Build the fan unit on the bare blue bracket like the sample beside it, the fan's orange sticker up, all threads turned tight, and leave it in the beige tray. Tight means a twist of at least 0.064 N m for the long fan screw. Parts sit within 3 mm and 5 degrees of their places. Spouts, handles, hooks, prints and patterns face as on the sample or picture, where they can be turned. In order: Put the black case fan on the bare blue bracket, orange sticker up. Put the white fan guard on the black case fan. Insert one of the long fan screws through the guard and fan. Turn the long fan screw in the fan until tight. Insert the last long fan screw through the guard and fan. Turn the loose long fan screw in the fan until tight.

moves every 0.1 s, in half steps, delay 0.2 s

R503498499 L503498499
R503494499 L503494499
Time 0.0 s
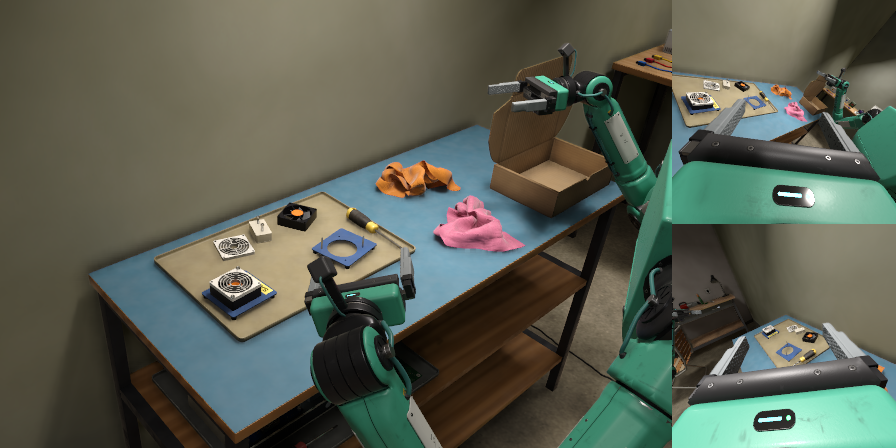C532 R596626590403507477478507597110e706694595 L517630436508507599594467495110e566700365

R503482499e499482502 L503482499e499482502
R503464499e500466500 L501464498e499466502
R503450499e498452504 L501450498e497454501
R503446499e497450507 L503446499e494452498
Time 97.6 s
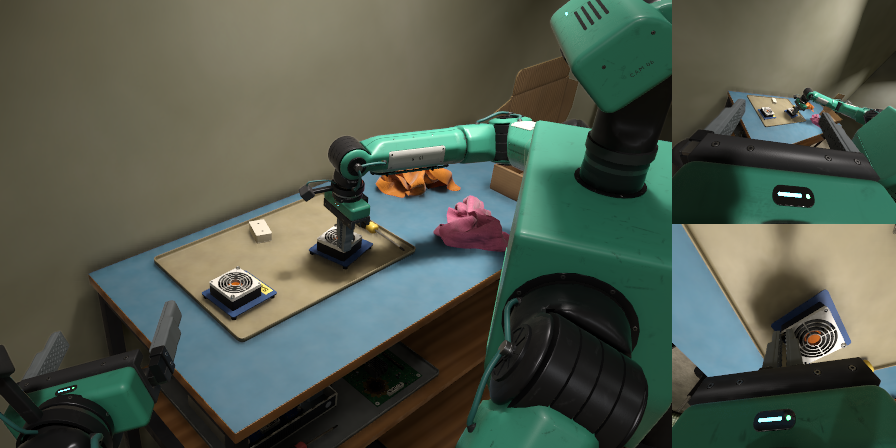C532 R514699543501600500455501589007e602643574 L453607372495507600594466507110e511677309

R503496499500608500500
R500498500500610500500
R501498498502610501500
R501498498502608501500
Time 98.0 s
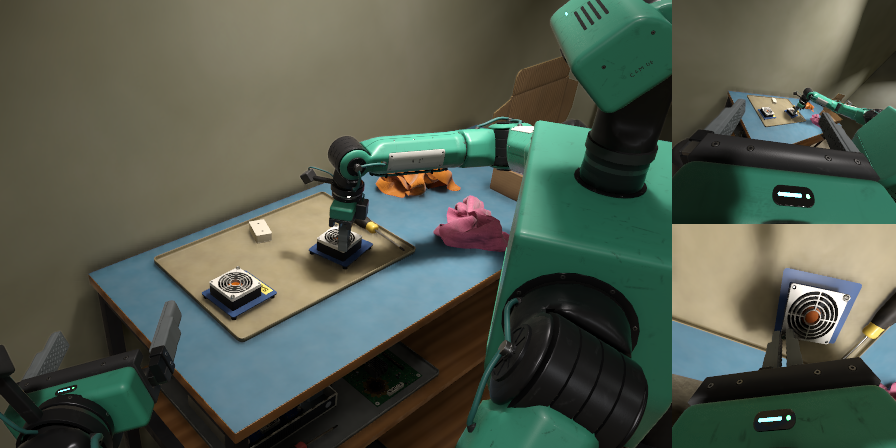C532 R514699543501600500532500595007e603645573 L453607372495507600594466507110e511677309

R503496499502608501500
R502496501502610501500
R502498501500610500500
R500498500500608500500
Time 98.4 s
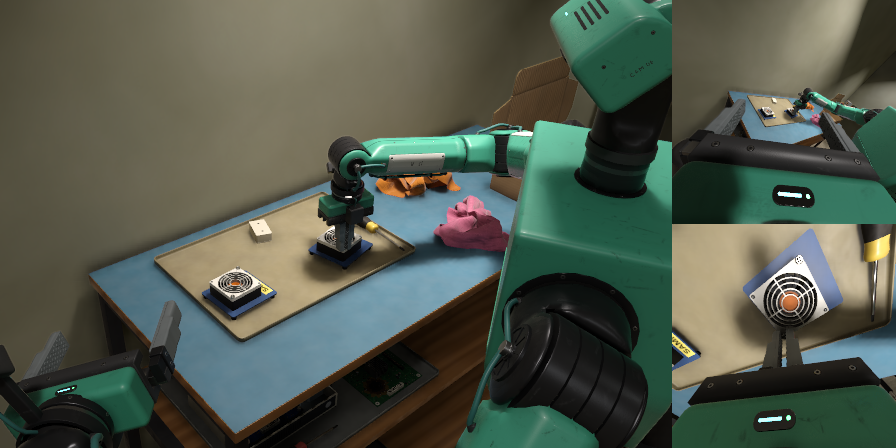C532 R514699543501600500590499543007e603649571 L453607372495507600594466507110e511677309

R503498499502608501500
R501498498502608501500
R501498498500602500500
R502496501500566500500
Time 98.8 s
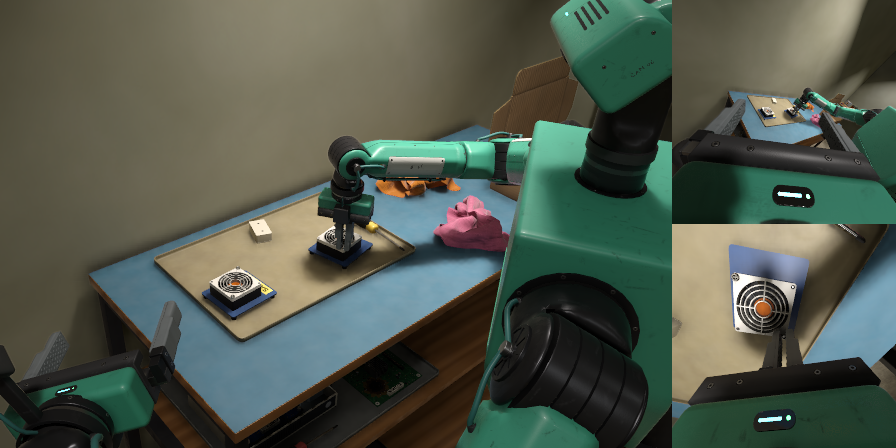C532 R514699543501600500590499456007e603655568 L453607372495507600594466507110e511677309

hold
hold
hold
R501498498500496500510
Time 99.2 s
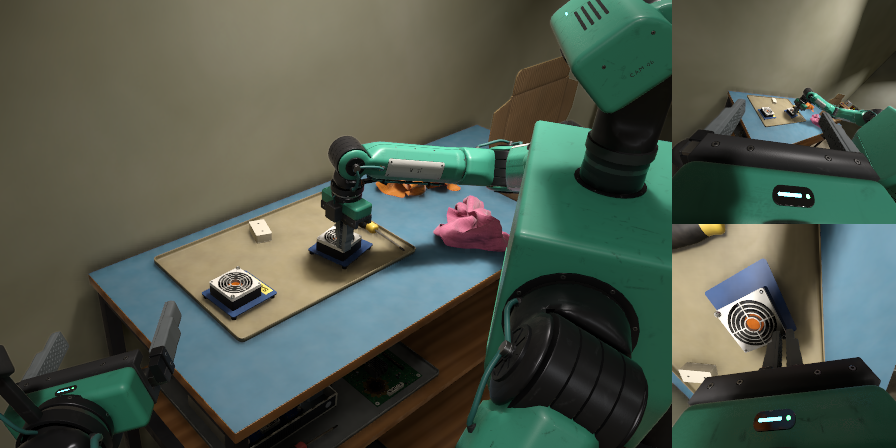C532 R514699543501600500566499425007e603657567 L453607372495507600594466507110e511677309

R501498498500486500500
R503498499500452500500
R502498501500414500500
R503498499500396500500
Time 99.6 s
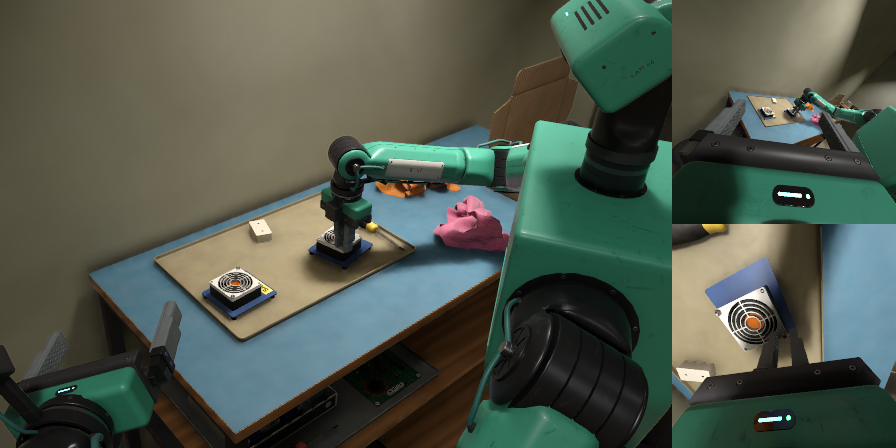C532 R514699543501600500569499428017e603657567 L453607372495507600594466507110e511677309

R502498501500392500500
R503498499500392500500
R503498499499392502500
R503500499498392499500
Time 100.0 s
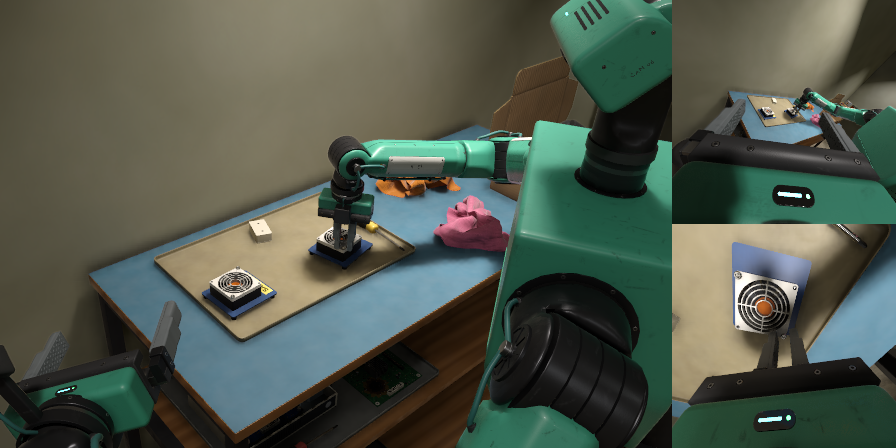C532 R514699543501600500599499489017e603652570 L453607372495507600594466507110e511677309

R502498501498392499500
R502498501500392500500
R502498501499392502500
R501500498500392500500
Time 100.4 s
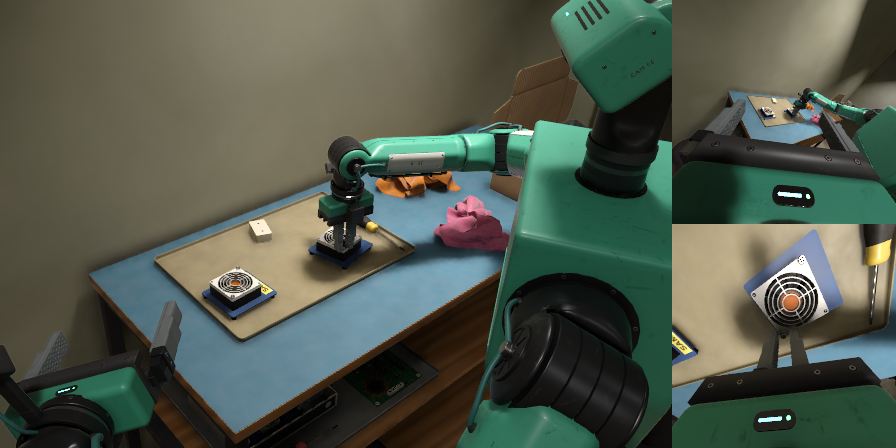C532 R514699543501600500577499563017e602647572 L453607372495507600594466507110e511677309

R501498498500394500500
R503498499500394500500
R503498499498392499500
R503498499498392499500
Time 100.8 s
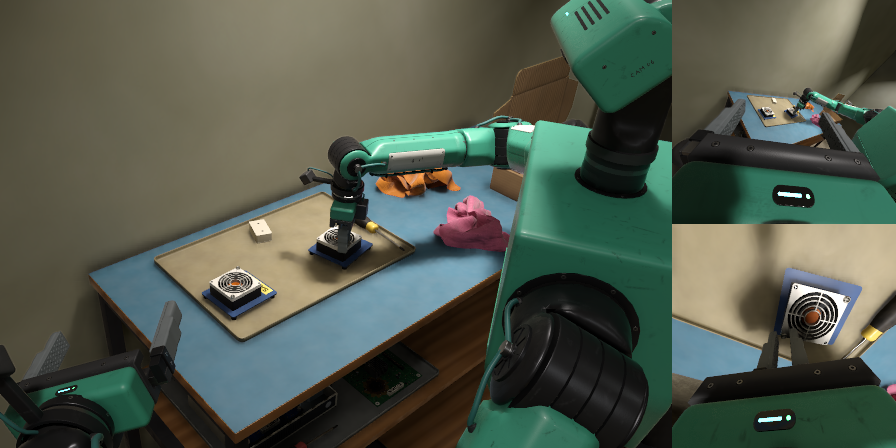C532 R514699543501600500510500600017e602644573 L453607372495507600594466507110e511677309

R502498501500392500500
R502498501499392502500
R503500499498392499500
R503498499500392500500
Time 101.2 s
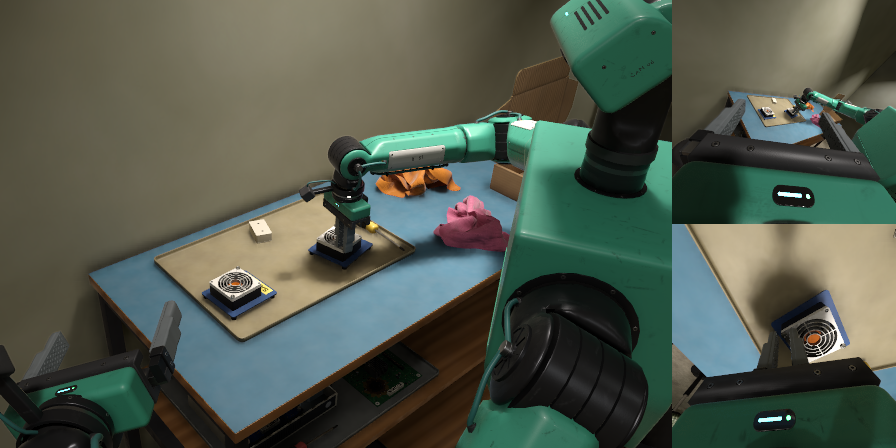C532 R514699543501600500436500577017e602641574 L453607372495507600594466507110e511677309

R500498500500392500500
R502498501500392500500
R503498499498392499500
R503498499498392499500
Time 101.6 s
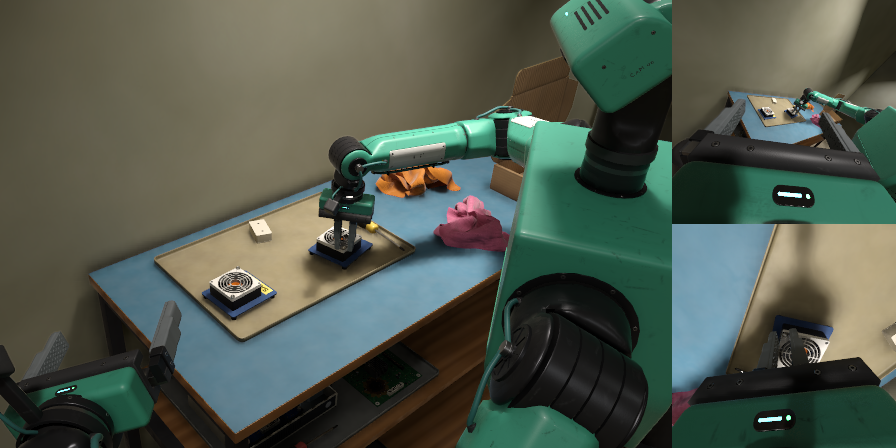C532 R514699543501600500400501508017e602639575 L453607372495507600594466507110e511677309

R501498498500392500500
R500498500500392500500
R502498501500392500500
R503500499500392500500
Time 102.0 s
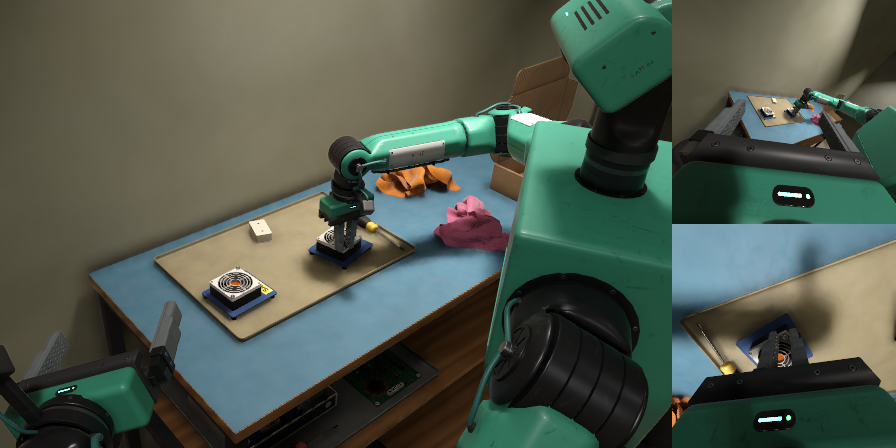C532 R514699543501600500424501435017e602637575 L453607372495507600594466507110e511677309

R503498499500400500500
R503498499500436500500
R503498499500476500500
hold
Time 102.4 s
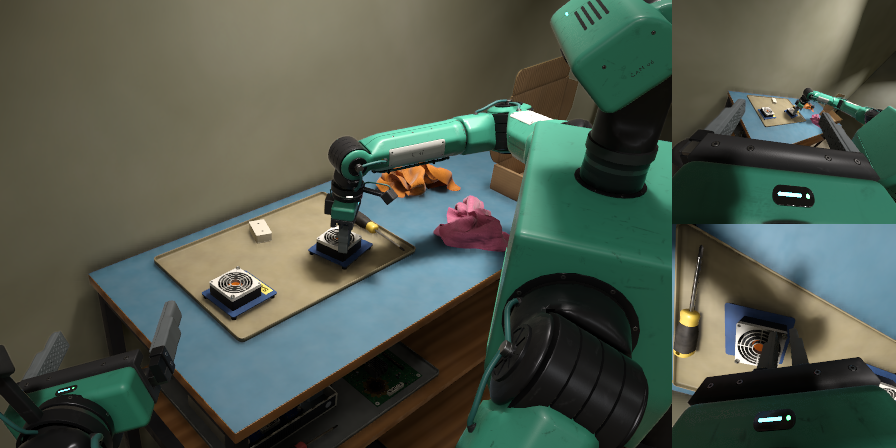C532 R514699543501600500491500400017e601636576 L453607372495507600594466507110e511677309

hold
R498498499
R496500498500500500490
hold
hold
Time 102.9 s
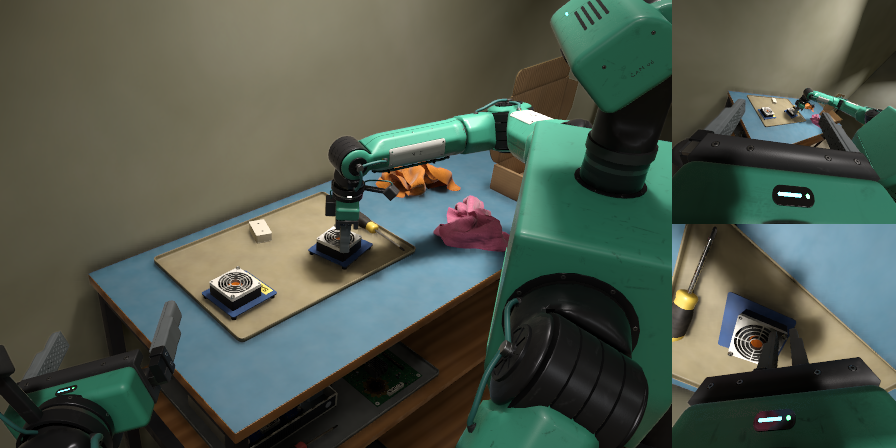C532 R514699543501600500502500400017e601636576 L453607372495507600594466507110e511677309

hold
R503498499500508500500
R503498499500544500497
R503498499500584500500
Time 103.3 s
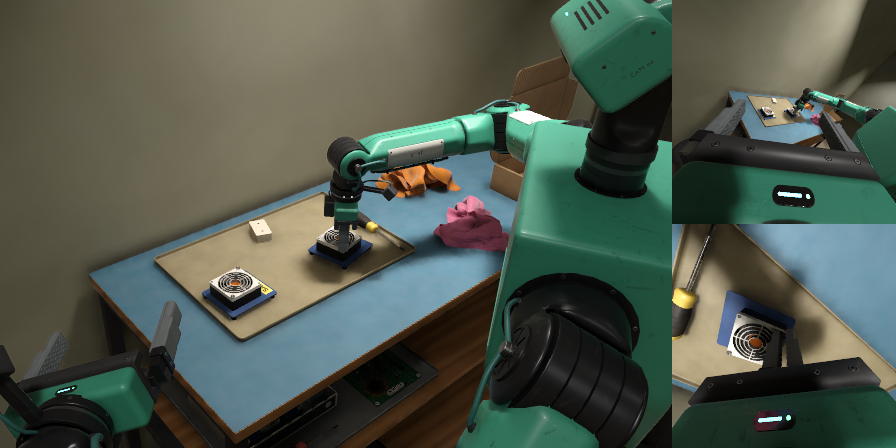C532 R514699543501600500502500400007e601636576 L453607372495507600594466507110e511677309

R503498499500604500500
R501498498500608500500
R501498498502608501500
R503498499502608501500
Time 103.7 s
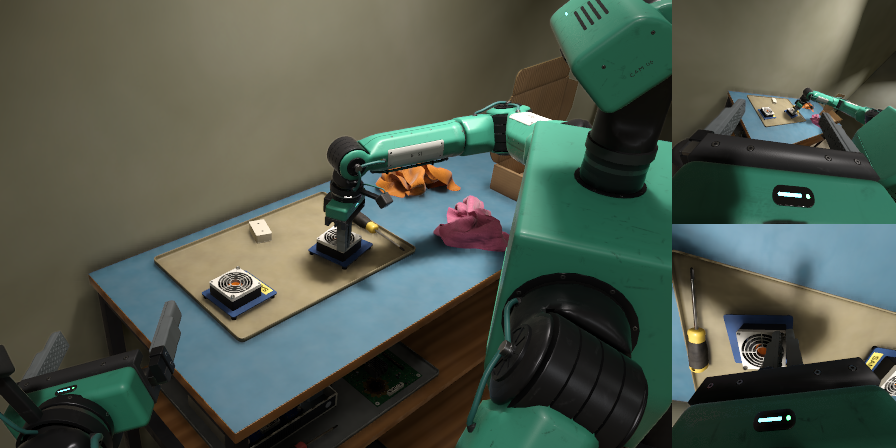C532 R514699543501600500453500412007e601637575 L453607372495507600594466507110e511677309

R503498499500608500500
R501496498500608500500
R500496500502608501500
R502498501502608501500
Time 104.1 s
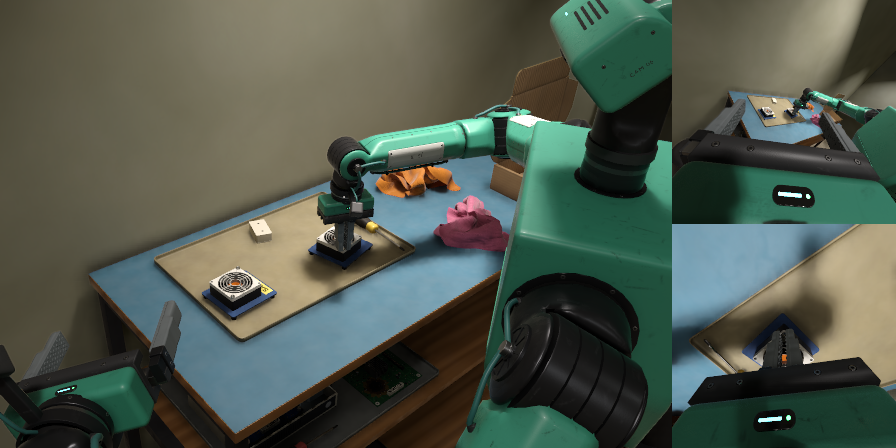C532 R514699543501600500404501471007e601639575 L453607372495507600594466507110e511677309

R503498499500610500500
R503498499500610500500
R501496498502608501500
R501496498502608501500
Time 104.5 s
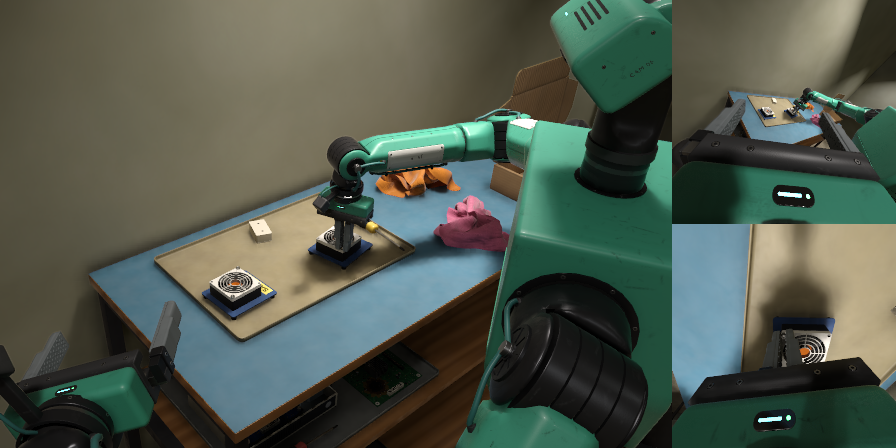C532 R514699543501600500413501549007e602641574 L453607372495507600594466507110e511677309

R500496500502608501500
R502498501502608501500
R503498499502608501500
R503498499502608501500
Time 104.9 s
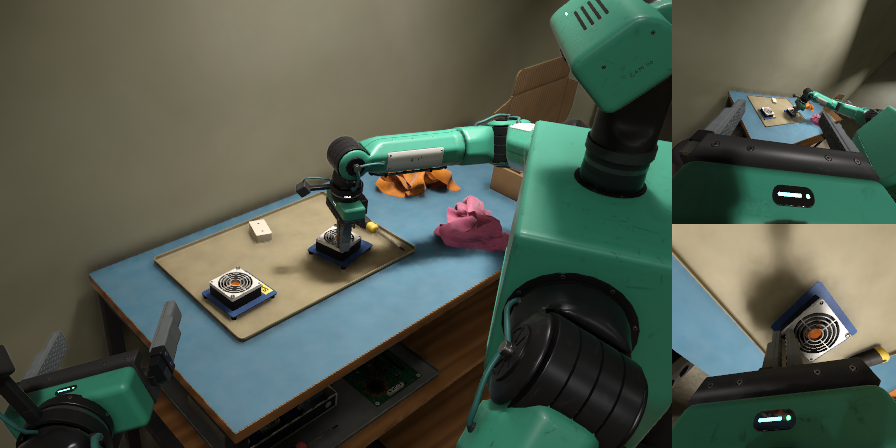C532 R514699543501600500474501596007e602644573 L453607372495507600594466507110e511677309

R500496500499610502500
R500498500500610500500
R503498499502608501500
R503498499502608501500
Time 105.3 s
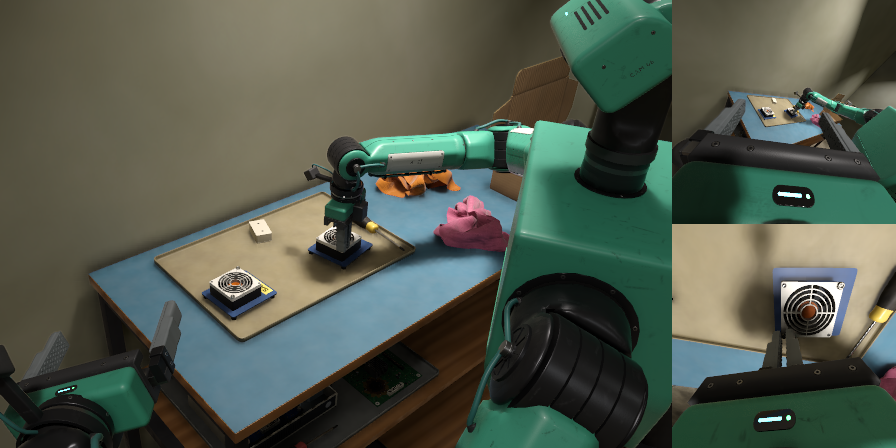C532 R514699543501600500551500586007e602647572 L453607372495507600594466507110e511677309

R503496499500608500500
R500498500500608500500
R500498500502608501500
R503498499502608501500
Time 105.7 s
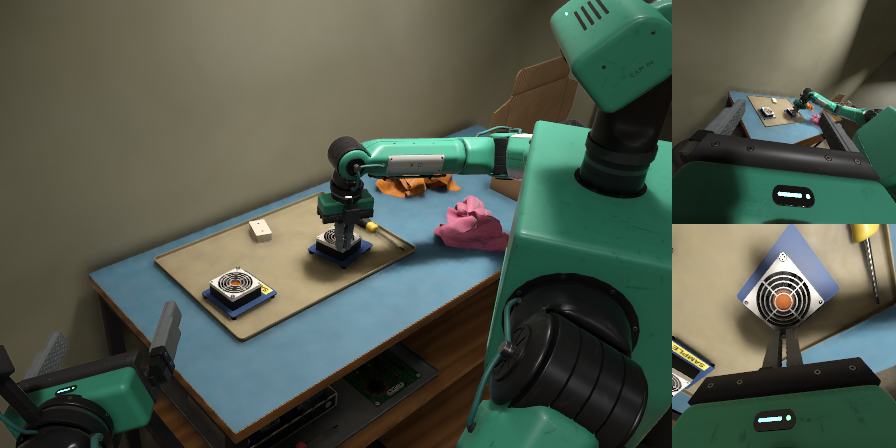C532 R514699543501600500597499524007e602650570 L453607372495507600594466507110e511677309

R501496498500608500500
R501496498500602500500
R501498498500564500500
R503498499500524500500
